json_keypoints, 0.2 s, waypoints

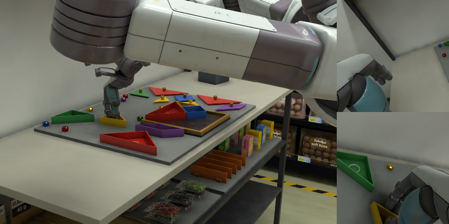R 727 -467 41, 0 0 -100, 51 -86 0, 14, tips 21 41 153, 34 75 154, 9 75 154. L 597 -63 325, 0 0 -100, -100 0 0, 119, tips 22 14 152, 30 -130 154, 6 -130 154. Camera 280 1070 549, 15 -94 -30, -99 -17 2
{"right": {"points": [727.6, -467.8, 160.7, 718.7, -452.9, 40.7, 735.9, -482.1, 40.6], "thumb": [21.4, 40.7, 152.7], "index": [34.0, 75.3, 154.4], "middle": [9.4, 74.8, 154.2]}, "left": {"points": [597.4, -62.8, 445.3, 527.4, -62.9, 325.6, 666.4, -62.9, 324.9], "thumb": [21.5, 13.6, 151.9], "index": [29.9, -129.6, 153.6], "middle": [5.8, -130.2, 154.5]}}

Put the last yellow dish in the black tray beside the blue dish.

{"right": {"points": [727.3, -468.0, 161.5, 720.5, -456.5, 41.6, 733.5, -478.7, 41.5], "thumb": [21.4, 44.7, 152.7], "index": [34.0, 70.6, 154.4], "middle": [9.4, 69.8, 154.2]}, "left": {"points": [596.8, -63.0, 445.4, 527.2, -63.1, 325.4, 666.2, -63.1, 325.4]}}
